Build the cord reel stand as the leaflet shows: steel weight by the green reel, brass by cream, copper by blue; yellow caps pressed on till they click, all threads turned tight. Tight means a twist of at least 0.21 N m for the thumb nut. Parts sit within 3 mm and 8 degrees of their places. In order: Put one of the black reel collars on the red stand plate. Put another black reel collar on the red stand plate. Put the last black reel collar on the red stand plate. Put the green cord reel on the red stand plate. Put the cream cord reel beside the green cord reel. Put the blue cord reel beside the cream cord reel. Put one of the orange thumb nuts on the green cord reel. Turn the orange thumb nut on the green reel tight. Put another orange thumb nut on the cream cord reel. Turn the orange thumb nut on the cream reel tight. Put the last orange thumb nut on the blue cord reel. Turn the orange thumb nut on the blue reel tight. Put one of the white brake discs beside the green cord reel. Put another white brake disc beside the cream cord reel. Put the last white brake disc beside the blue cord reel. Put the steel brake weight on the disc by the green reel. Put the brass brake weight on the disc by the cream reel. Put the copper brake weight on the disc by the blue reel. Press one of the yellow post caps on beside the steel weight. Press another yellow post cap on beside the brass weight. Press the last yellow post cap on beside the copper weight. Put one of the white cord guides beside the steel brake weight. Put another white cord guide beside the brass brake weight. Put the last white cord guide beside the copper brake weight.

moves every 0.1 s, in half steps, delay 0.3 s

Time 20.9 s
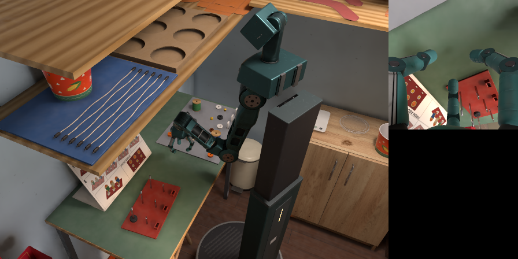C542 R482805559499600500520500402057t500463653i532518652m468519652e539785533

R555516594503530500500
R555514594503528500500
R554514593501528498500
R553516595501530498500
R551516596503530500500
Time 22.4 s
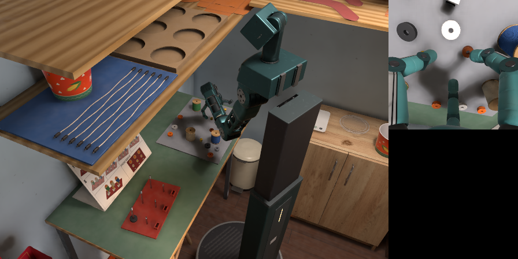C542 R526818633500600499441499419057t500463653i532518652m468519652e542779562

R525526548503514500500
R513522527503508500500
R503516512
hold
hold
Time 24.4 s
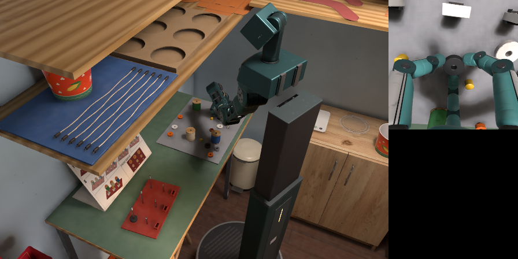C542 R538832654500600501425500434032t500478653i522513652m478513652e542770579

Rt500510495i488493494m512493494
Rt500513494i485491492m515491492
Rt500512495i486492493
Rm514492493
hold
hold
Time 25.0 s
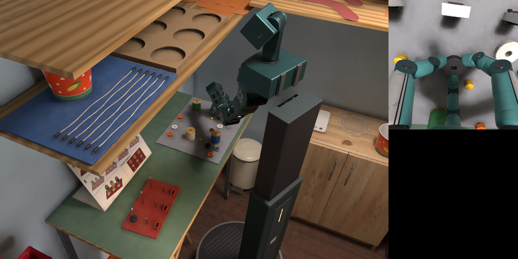C542 R538832654500600501425500434028t500480652i520512652m480512652e542770579

R498478496
R493456490500498500500
R479440470500492500500
R465436445498486499500
R455446423498480499500
R447460413500476500500
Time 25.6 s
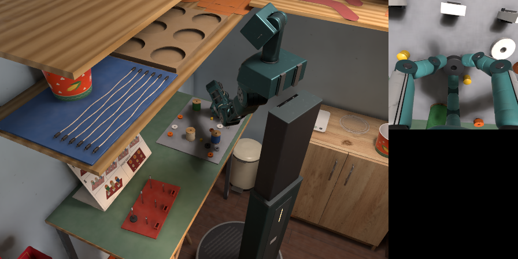C542 R537829654500600501425500434027t500480652i520511651m480511652e542771577

R443472407498474499500
R440480405497474500500
R440488405497474500500
R440492405497474500500
R439494404497474500500
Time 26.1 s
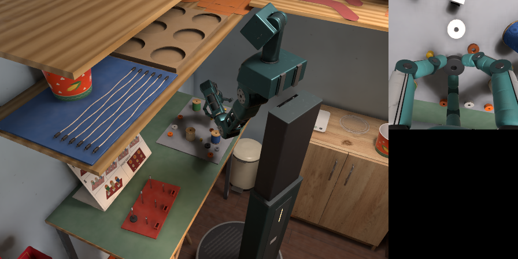C542 R526816636500600501436501423027t500480652i520511651m480511652e541779563

R440494402500474500500
R441494404500474500500
R440494405497474500500
R440494405497474500500
R440494405497474500500
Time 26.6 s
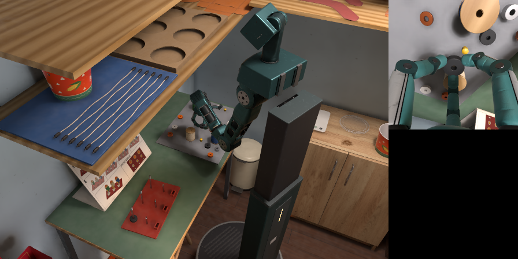C542 R510813611500600501457501410027t500480652i520511651m480511652e541784547

R439494404499474502500
R439494404499474502500
R439494404497474500500
R439494404497474500500
R439494404497474500500
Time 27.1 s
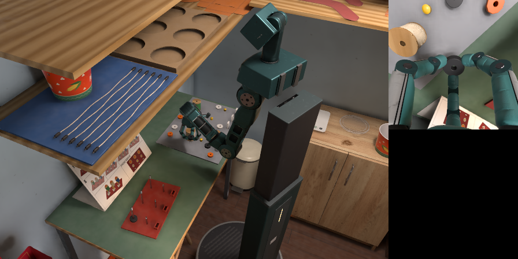C542 R493810583500600501482501402027t500480652i520511651m480511652e541785538

R437492406499474502500
R439492404500474500500
R439492404500474500500
R439494404497474500500
R439494404497474500500
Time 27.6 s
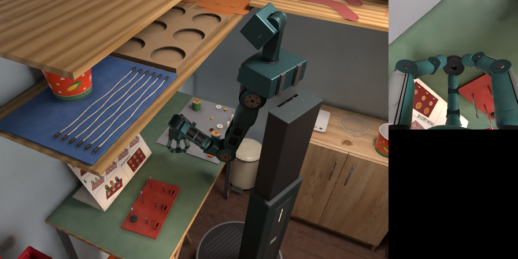C542 R477809557500600501506501400027t500480652i520511651m480511652e535784532

R440492405497474500500
R440492405499474502500
R440494405499474502500
R440494405499476502500
R442494406497476500500
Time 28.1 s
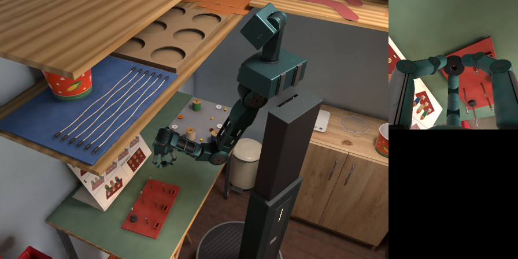C542 R461807532500600501529501404027t500480652i520511651m480511652e523780524

R444496410499476502500
R452500423499478502500
R461504438499482502500
R475506460499488502500
R486508478
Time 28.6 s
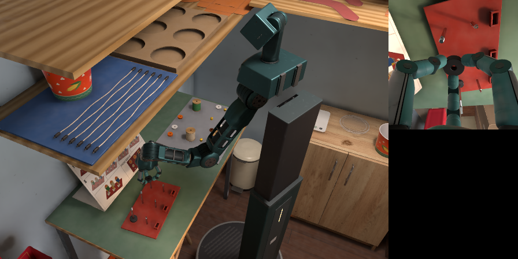C542 R445805507500600501550500414027t500480652i520511651m480511652e511772513

R494506491500498500500
hold
R500500500499500502500
hold
hold
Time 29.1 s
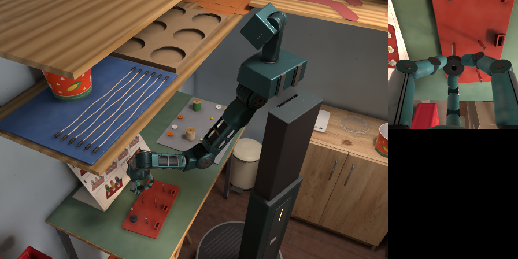C542 R439807496500600501558500419027t500480652i520511651m480511652e507768508

R502506501
R502514501
R500516500
R500514500
hold
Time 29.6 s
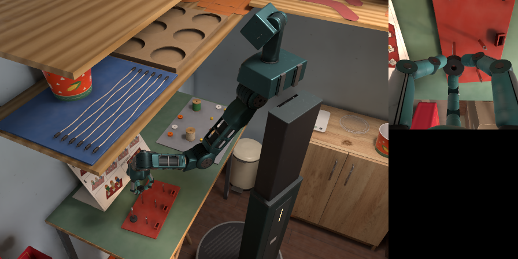C542 R439808496499600500558501419027t500480652i520511651m480511652e507768508

hold
R500500500
hold
R500504500
R500520500
R502540501
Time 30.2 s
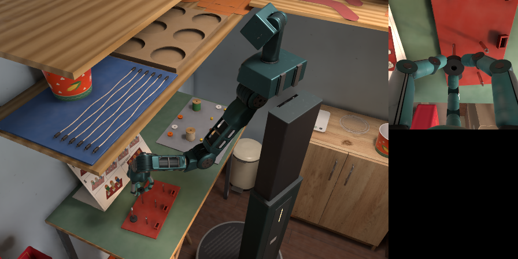C542 R439810496499600500558500419027t500480652i520511651m480511652e508769508

R502558501
R500568500
R500566500
R500556500
R500540500
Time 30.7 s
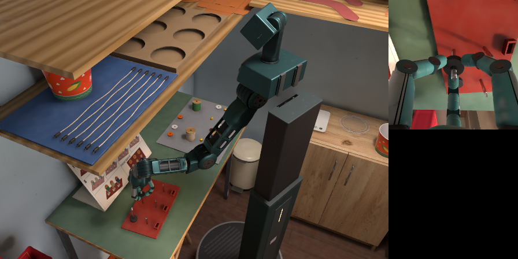C542 R439820496500600500558500419027t500480652i520511651m480511652e509770509

R500526500
R500512500
R502504501
hold
hold
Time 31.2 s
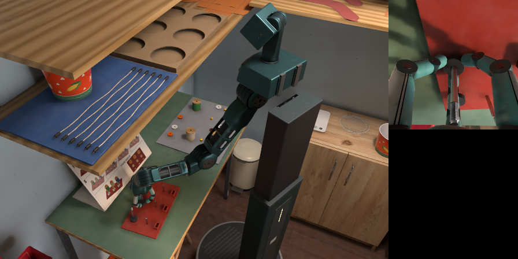C542 R439832496500600500559500419027t500480652i520511651m480511652e510770509

R500500500t500509497i490494496m510494496
Rt500503499i496498499m504498499
R500498500t500499500i501500500m499500500
Rt500499500
R500500500t500498500i501501500m499501500
Rt500498500i502501500m498501500
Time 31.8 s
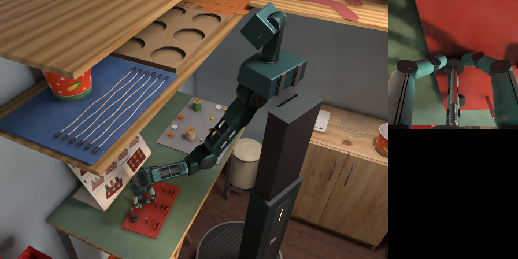C542 R439832496499600500558501419029t500479652i520512652m480512652e510770509

Rt500494500i504502500m496502500
Rt500493500i504502500m496502500
Rt500495500i502501500m498501500
R500496500i501501500m499501500
R500472500t500494500i506503500m494503500
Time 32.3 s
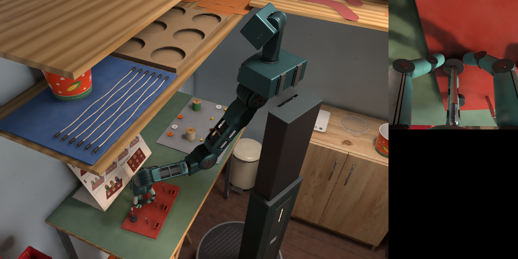C542 R439832496499600500558500419035t500475653i523513652m477513652e510770509

R502444501t500493500i507504500m493504500
R502418504t500494500
R507404507
R514398518
R525408533501502498500
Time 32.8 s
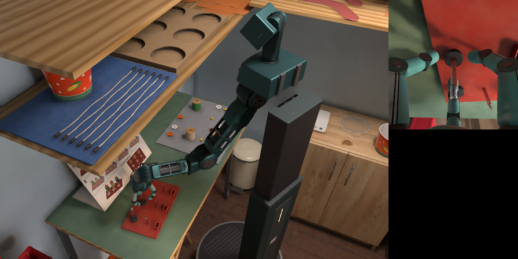C542 R439824496499600500558501419053t500465653i530517652m470517652e510770509

R543442553500504497500
R557478571500506497500
R566504582501508498500
R568514584501506498500
R568518584501506498500
